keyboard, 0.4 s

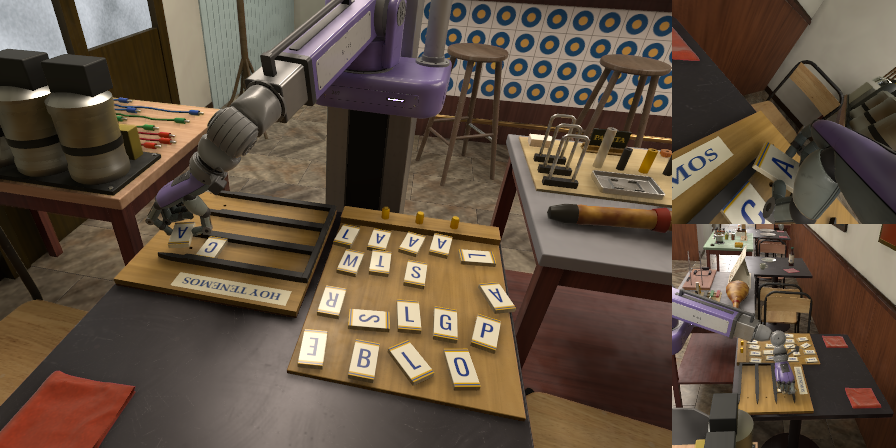R -273 491 662, 0 100 0, -100 0 -3, 14, tips 17 23 105, 17 71 105, 7 33 76, -8 29 69, -17 31 61. Base. Camera 545, 2 57 82, 100 -3 0

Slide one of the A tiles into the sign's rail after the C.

> a31 f17 w18 e11 x14
